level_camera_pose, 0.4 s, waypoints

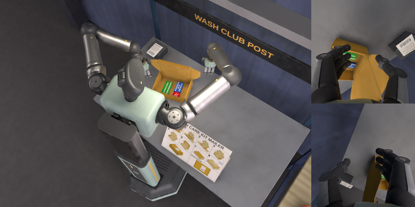R 174 1662 1076, -7 98 21, -11 20 -97, 64, tips 0 -42 145, 23 39 147, 0 40 147, -23 39 146. L -243 1690 1094, 16 97 17, 2 -17 99, 61, tips 0 41 145, 23 -39 147, 0 -38 146, -23 -38 147. Base. Camera 1864, -10 89 44, 99 11 0
R543916519493598521489520403064t500500500i500500500m500500500r500500500 L439922523516597517502483599061t500500500i500500500m500500500r500500500 B500500500

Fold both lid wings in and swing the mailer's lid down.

R544916519493598520489520403064m500501500 L433918543518598512548481586061i500501500r500499500
